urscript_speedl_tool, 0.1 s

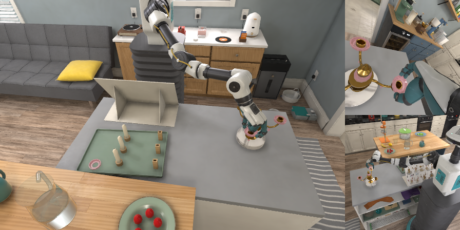R 325 631 579, 0 100 -1, 69 0 -73, 48, tips 15 14 124, 24 76 125, 7 77 125, -10 43 56, -22 42 51. Base. Camera 798, -2 68 74, 100 3 0

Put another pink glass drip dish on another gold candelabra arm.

speedl(in_tool([0.007, -0.004, 0.007, 0.00, 0.00, 0.00]), a=5)
rq_move(168)
set_thumb([0.000, 0.000, 0.000])
set_index([0.000, 0.000, 0.000])
set_middle([0.000, 0.000, 0.000])
set_ring([0.000, 0.000, 0.000])
set_little([0.000, 0.000, 0.000])
set_base([0.000, 0.000, 0.00])
